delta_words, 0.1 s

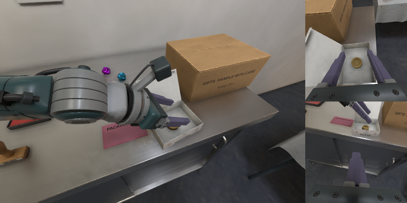R 128 247 -14, -39 57 72, 88 0 47, 0. L 63 253 202, 66 63 40, 48 5 -88, 59. Camera 332, 0 73 68, 100 0 0

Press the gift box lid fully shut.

R right 0 tipaway 0 L right 0 tipaway 0
